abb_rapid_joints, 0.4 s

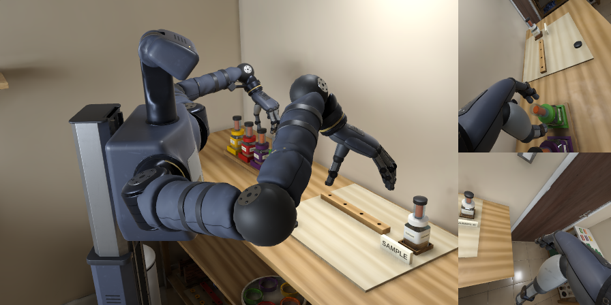R joints 110 45 -76 116 -100 97 -111, 486 -149 389, 0 0 -100, 100 0 0, 96, tips 15 -12 123, 21 106 124, 4 106 125, -13 107 122, -28 104 102. L joints 95 113 -89 79 121 -82 -71, 277 659 213, 0 1 -100, -82 57 1, 50, tips 15 -14 124, 24 -79 126, 6 -80 126, -10 -40 66, -21 -39 60. Torso joints 671. Base. Camera 323 -1098 857, -10 92 -39, 99 9 -5
T_ROB_R: MoveAbsJ [109.9,45.0,-75.8,116.3,-99.9,97.0,-110.8], vmax, fine, tool0;
T_ROB_R: g_MoveTo 96.0;
T_ROB_R: Set_thumb [14.9,-12.0,123.1];
T_ROB_R: Set_index [21.1,105.6,124.2];
T_ROB_R: Set_middle [4.0,106.3,125.3];
T_ROB_R: Set_ring [-12.5,106.7,121.6];
T_ROB_R: Set_little [-28.1,104.4,102.2];
T_ROB_L: MoveAbsJ [95.4,113.4,-89.0,78.7,120.9,-82.1,-70.8], vmax, fine, tool0;
T_ROB_L: g_MoveTo 50.2;
T_ROB_L: Set_thumb [15.2,-14.5,124.4];
T_ROB_L: Set_index [24.1,-79.5,125.7];
T_ROB_L: Set_middle [6.5,-79.8,125.6];
T_ROB_L: Set_ring [-9.8,-39.8,66.4];
T_ROB_L: Set_little [-21.3,-39.4,59.6];
Set_torso [670.9];
Set_base [0.0,0.0,0.0];

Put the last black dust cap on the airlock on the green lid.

T_ROB_R: MoveAbsJ [109.8,45.1,-75.9,116.5,-100.1,96.9,-110.7], vmax, fine, tool0;
T_ROB_L: MoveAbsJ [95.7,116.9,-94.5,100.5,119.5,-71.4,-61.6], vmax, fine, tool0;
T_ROB_L: g_MoveTo 51.4;
T_ROB_L: Set_thumb [15.3,-13.5,124.4];
T_ROB_L: Set_index [24.1,-80.0,125.6];
T_ROB_L: Set_middle [6.4,-80.3,125.5];
T_ROB_L: Set_ring [-10.6,-39.9,66.0];
T_ROB_L: Set_little [-21.1,-39.4,59.6];
Set_torso [671.8];
Set_base [-0.1,0.0,0.0];
